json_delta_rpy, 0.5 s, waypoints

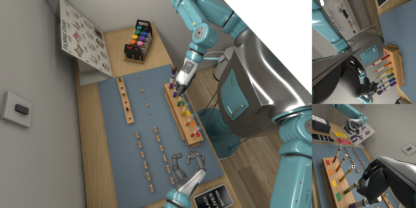R 410 -1 186, 0 10 -99, 74 66 7, 2, tips 19 34 105, 19 58 107, 6 45 63. L 453 242 203, 7 -95 -31, 100 7 0, 12, tips 17 -28 107, 18 -66 107, 6 -43 74. Base. Camera 560 313 717, -5 -45 -89, -99 11 0

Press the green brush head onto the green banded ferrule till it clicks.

{"right": {"position": {"x": 0.0, "y": -0.8, "z": -4.3}, "rotation": {"roll": -0.2, "pitch": 0.2, "yaw": 0.0}, "grip": 0.00, "thumb": {"thumb_x": 1.2, "thumb_y": 8.0, "thumb_z": -2.9}, "index": {"index_x": 1.3, "index_y": -10.0, "index_z": -5.2}, "middle": {"middle_x": 0.0, "middle_y": 0.0, "middle_z": -0.1}}, "left": {"position": {"x": 0.4, "y": -0.1, "z": -0.2}, "thumb": {"thumb_x": 0.1, "thumb_y": 0.1, "thumb_z": -0.9}, "index": {"index_x": 0.0, "index_y": -0.1, "index_z": 0.0}, "middle": {"middle_x": 0.0, "middle_y": 0.0, "middle_z": 0.2}}, "base": {"forward": -0.1, "left": 0.1, "turn_left": 0.0}}
